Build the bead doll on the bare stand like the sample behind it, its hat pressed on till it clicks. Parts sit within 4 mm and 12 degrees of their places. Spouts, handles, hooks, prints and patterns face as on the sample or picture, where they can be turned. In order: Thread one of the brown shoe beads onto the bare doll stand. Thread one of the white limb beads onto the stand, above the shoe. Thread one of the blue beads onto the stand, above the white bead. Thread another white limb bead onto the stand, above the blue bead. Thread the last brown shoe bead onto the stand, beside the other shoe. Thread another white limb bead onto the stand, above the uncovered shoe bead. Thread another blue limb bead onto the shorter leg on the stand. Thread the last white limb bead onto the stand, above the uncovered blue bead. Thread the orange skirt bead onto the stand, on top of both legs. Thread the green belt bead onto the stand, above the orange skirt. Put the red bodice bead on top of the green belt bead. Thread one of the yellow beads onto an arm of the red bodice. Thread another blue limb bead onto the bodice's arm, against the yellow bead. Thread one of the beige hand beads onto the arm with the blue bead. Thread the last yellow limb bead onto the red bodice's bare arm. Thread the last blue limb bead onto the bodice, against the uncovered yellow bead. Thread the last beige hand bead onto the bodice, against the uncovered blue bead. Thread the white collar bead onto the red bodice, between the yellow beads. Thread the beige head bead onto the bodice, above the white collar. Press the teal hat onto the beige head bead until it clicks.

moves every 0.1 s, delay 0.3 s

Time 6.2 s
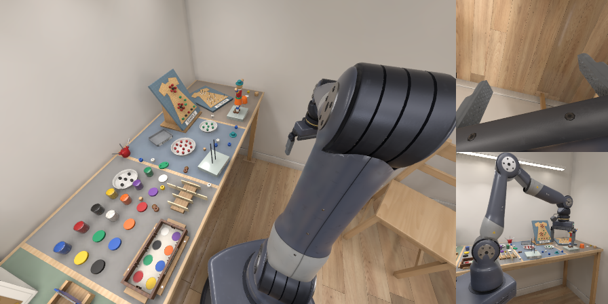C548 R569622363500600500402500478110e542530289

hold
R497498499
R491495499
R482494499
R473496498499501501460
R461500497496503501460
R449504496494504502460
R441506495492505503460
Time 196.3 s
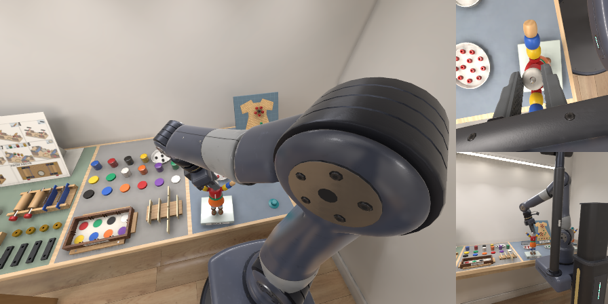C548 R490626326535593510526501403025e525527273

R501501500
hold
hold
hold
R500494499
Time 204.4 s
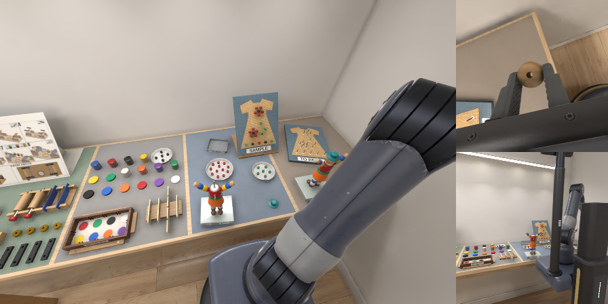C548 R641627349546589507513501401029e560535293

R436494482
R438494484
R437494485500501500500
R436494486
R437494488500501501500
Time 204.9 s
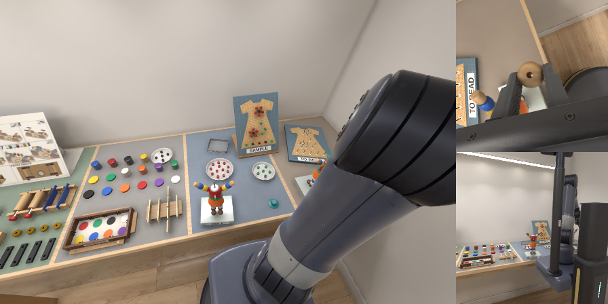C548 R608622338546589506511501401029e539527275

R435494489
R436494491500501501500
R435494492
R436494493500501501500
R435494494
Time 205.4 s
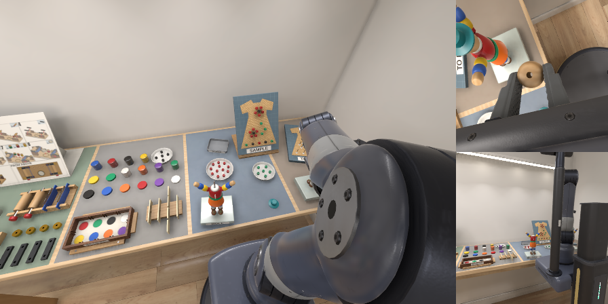C548 R572618331547588505509501400029e530528253

R435494496499502501500
R435494497
R434494499
R434494500500501501500
R435495500
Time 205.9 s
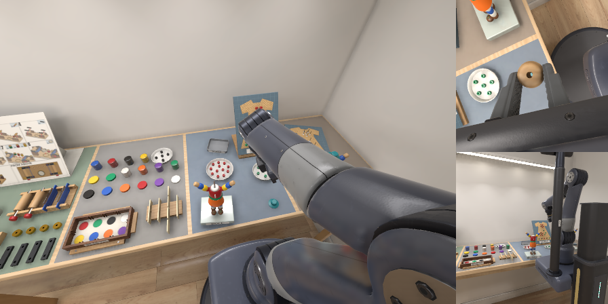C548 R537614327547588504507501400029e539528252

R433495501500501501500
R436497502
R438499502499501501500
R450502501
R461506501
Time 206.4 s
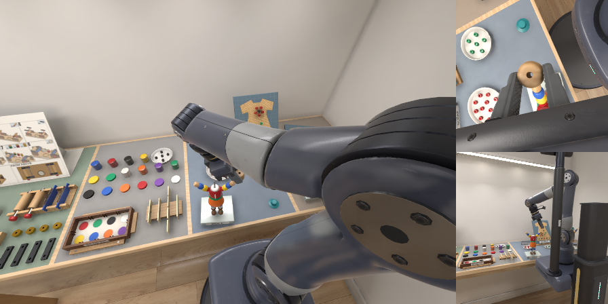C548 R501611325547588504506502400029e531527269

R475509501
R487510500
R495506500
hold
hold
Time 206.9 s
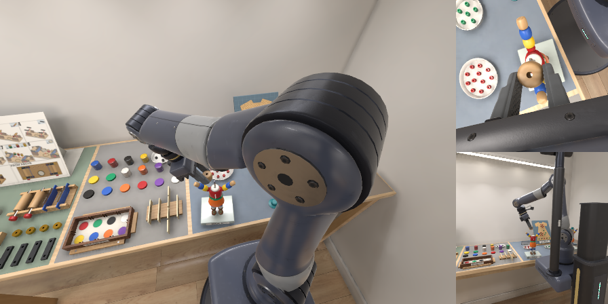C548 R483615325546589503505501400029e519528277

hold
R501500500
hold
R503501501
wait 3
R510499500501500500500
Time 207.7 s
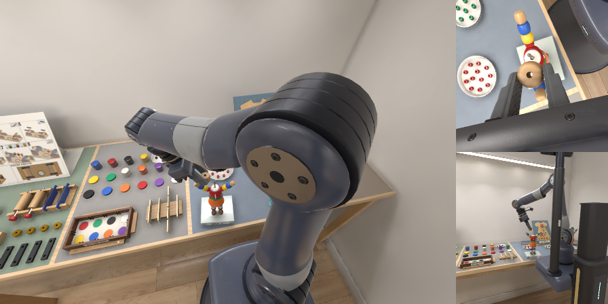C548 R483616325546589503505501400029e519528278

R518499500
R516500499
R510500499
R505502500
R502504500
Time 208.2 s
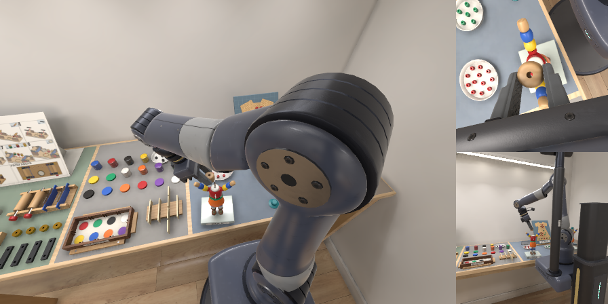C548 R487615325546589504505502400029e522528276

R501507500
R501509500
R500513500
R500516500
R501516500
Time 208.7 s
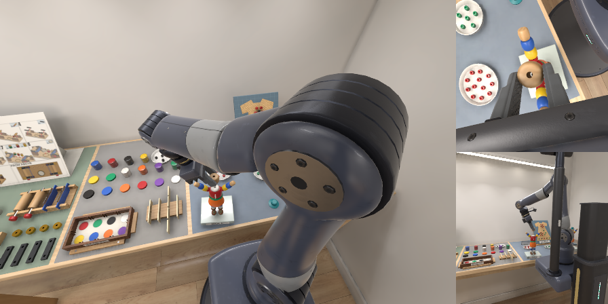C548 R489618325546589504505502400029e522528276

R501513500500500500510
R501507500500500500508
hold
hold
hold
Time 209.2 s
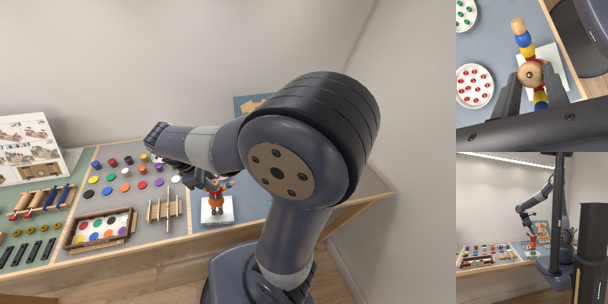C548 R489626325547588504505502400036e519528279

hold
R499494500
R497486500
R496478500
R497473500500500501503
R509476501499500503500
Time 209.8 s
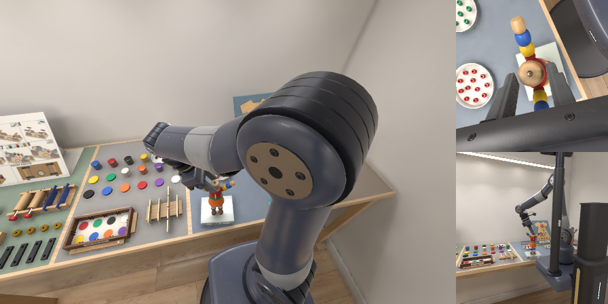C548 R488623325546588504505502400037e519528278

R526484503499499505500
R543497506499498507500
R555508507499498508500
R558514507499499509500
R559516507499498509500
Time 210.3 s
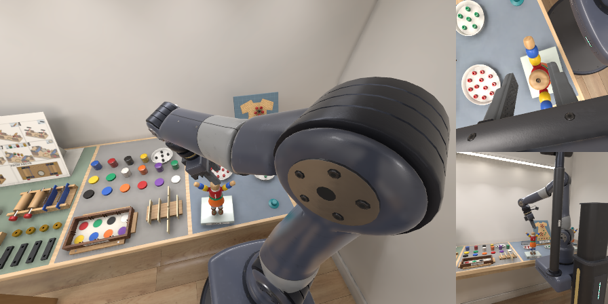C548 R498614327540592503507501400040e530527270

R558519508499498509500
R556524508500498509500
R551533507500498508500
R544540506499498508500
R536549505499498509500
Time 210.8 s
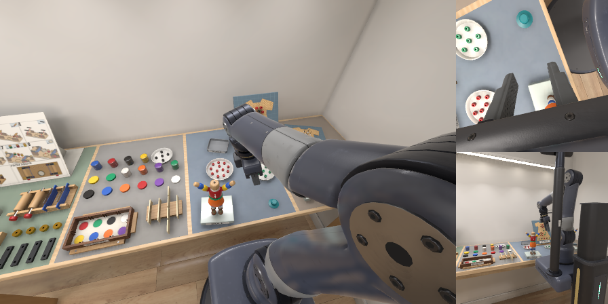C548 R529624332522597502510499400040e535527258

R528554504500498509500
R519556503500498508500
R512554502500498507500
R506546501500499505500
R503535500
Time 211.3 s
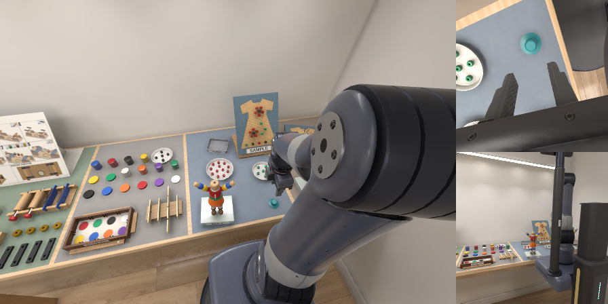C548 R547650335505600500513499401040e535527280

R501524500500500501500
R500516500
R500508500
hold
hold
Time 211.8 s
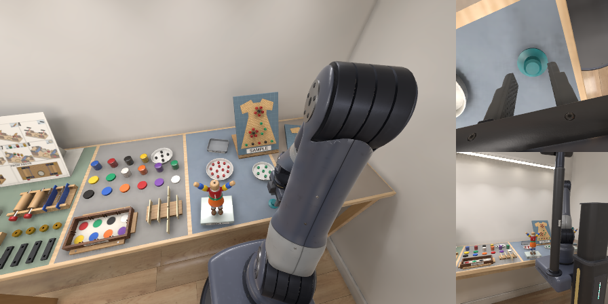C548 R548668335500600500514500401040e541533299

hold
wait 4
R500505499
R501510499500499500496
R501512499
R500511499
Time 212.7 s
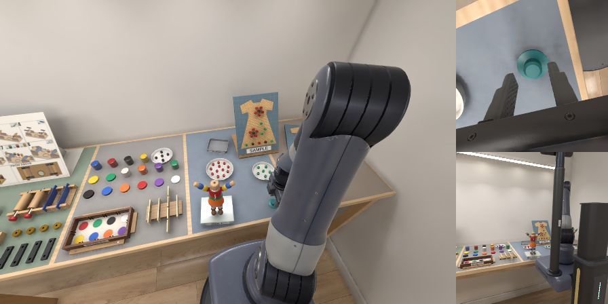C548 R548670335500600500514500401040e541534301

R500507499
hold
hold
R500500500500500500476
hold
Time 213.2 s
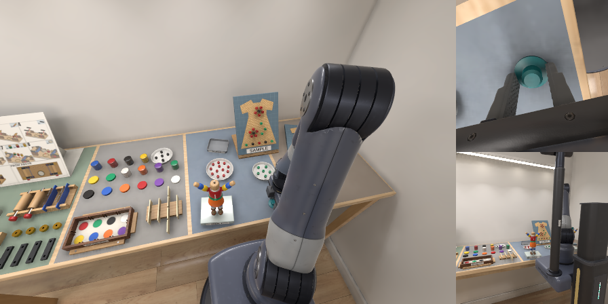C548 R548674335500600500515500401036e542536306

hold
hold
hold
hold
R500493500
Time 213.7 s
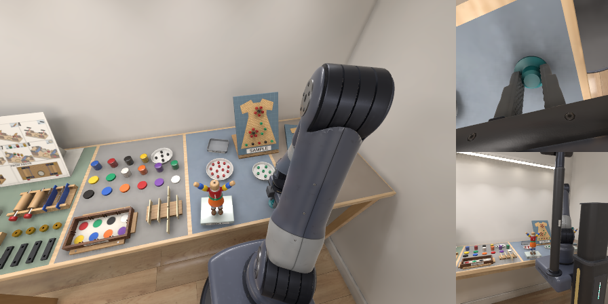C548 R548675335500600500515500401023e542536306

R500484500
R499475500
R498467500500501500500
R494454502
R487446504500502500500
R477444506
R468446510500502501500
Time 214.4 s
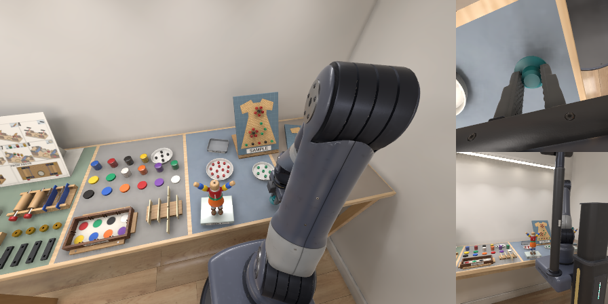C548 R548661335500600500514500401024e538529288

R457454513500502501500
R449464513
R445467509499502501500
R444468502
R444469492500502501500
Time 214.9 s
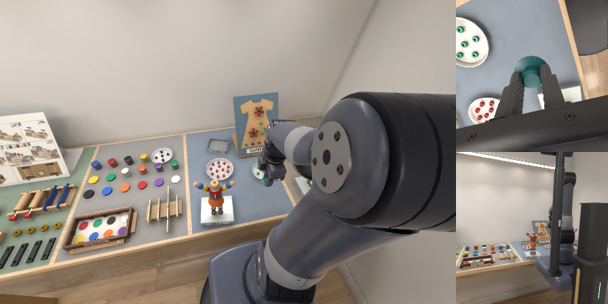C548 R530633340501600501511500401023e533527269

R444469483500502500500
R447472476500502501500
R452477473499502501500
R461489476
R470501482500501501500
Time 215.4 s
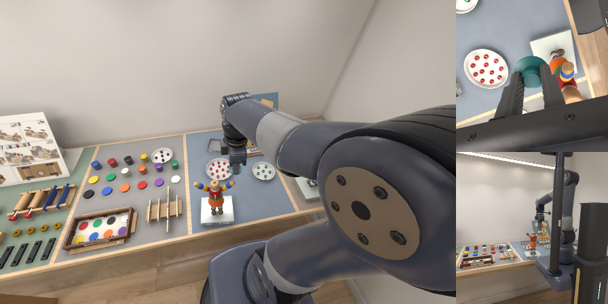C548 R500615335501600501507501400023e535527263

R482510489
R492513496
R498509500
R500503500
hold
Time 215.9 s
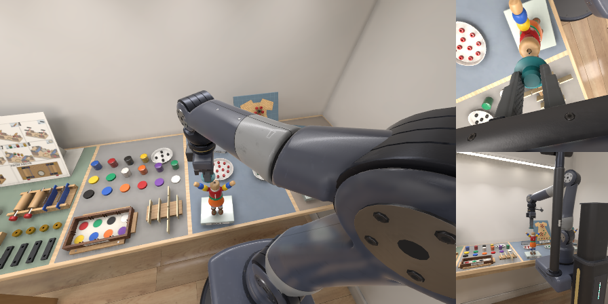C548 R484614325500600501505501400023e536527264

hold
R502500500
R504501500
R505501500
R505501500
R505501500
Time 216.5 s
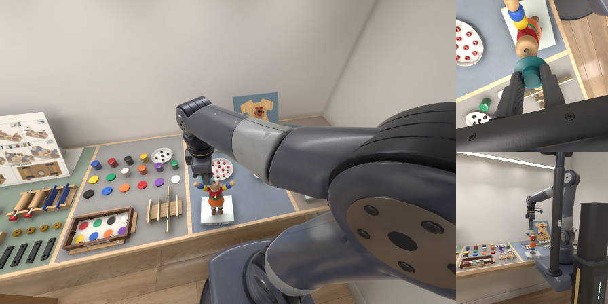C548 R484615325500600500505500400023e536527264

R505501501499500500500
R506501501
R506502500
R505502500
R505501500
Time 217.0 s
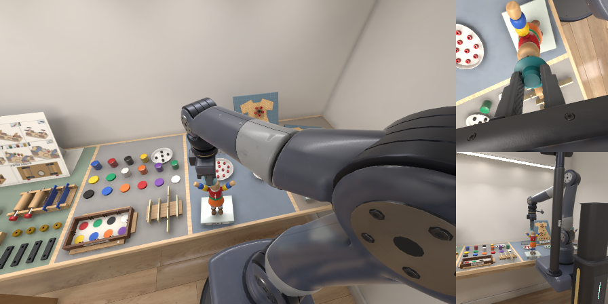C548 R486616325500600500505500400023e536527263

R504502500
R503503500
R502504501
R501504501
R501503500
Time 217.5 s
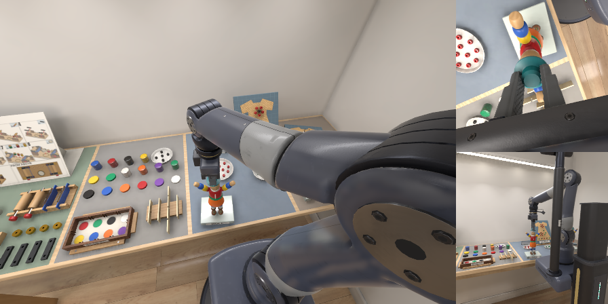C548 R489617325500600499505499400023e536527263

hold
hold
R500500500
hold
R500501500
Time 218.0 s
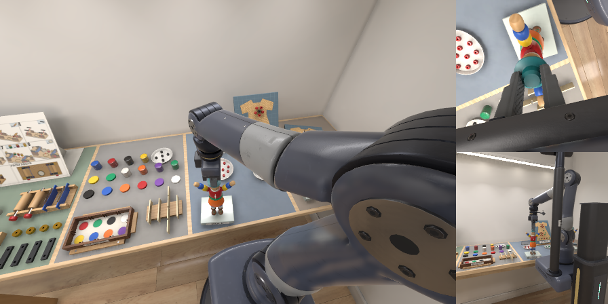C548 R489619325500600500505500400023e536527263

R501502500
R501504500
R501504500
R500504500
R500505500
R500506500
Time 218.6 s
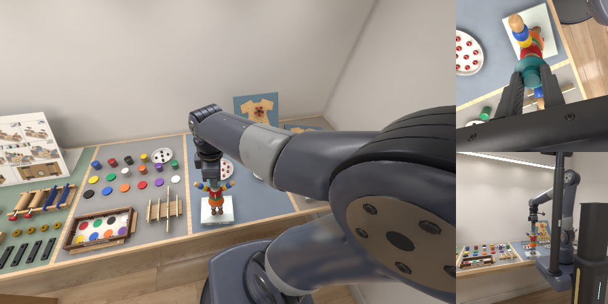C548 R489620325500600500505500400023e536527264

R501508500
R501509500
hold
hold
R501506500
R501504500
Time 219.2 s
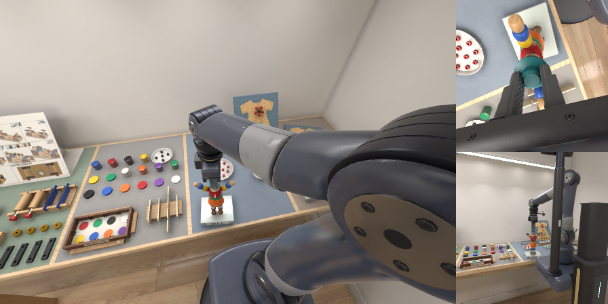C548 R489620326500600500505500400023e535526264

R501502500
R501500500500500500511
hold
R500500500
R500499500
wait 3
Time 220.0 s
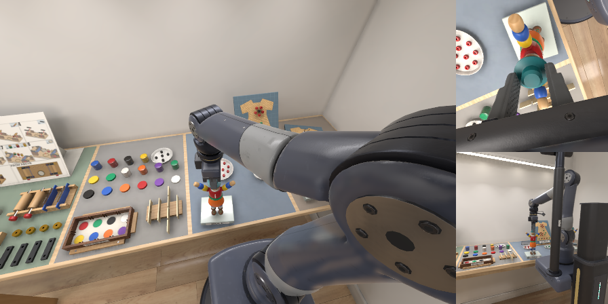C548 R489620325500600500505500400034e536527264

R501494500
R501487500
R501480500
R501474500500500500526
R504465500
R507459500
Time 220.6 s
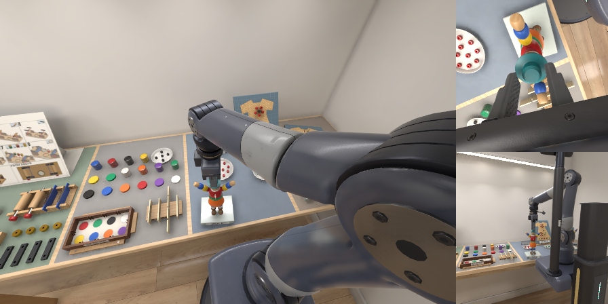C548 R489615325500600500505500400034e537527262

R511465500
R514473501
R514483501
R512490501
R507496500
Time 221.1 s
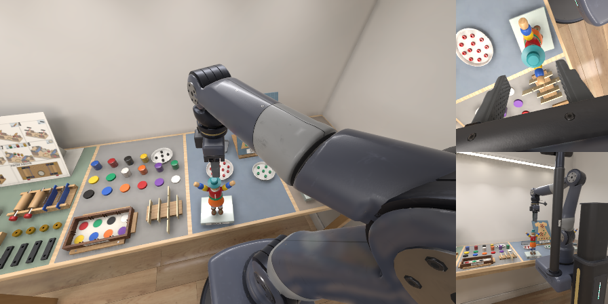C548 R493597326500600500505500400060e541528256

hold
hold
hold
hold
hold
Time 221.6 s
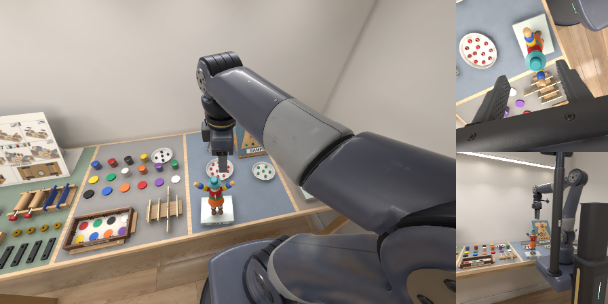C548 R496594326500600500505500400060e541528254

hold
hold
hold
hold
hold
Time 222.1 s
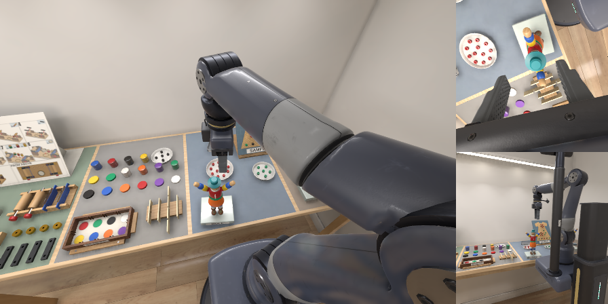C548 R496594326500600500505500400060e541528254

done
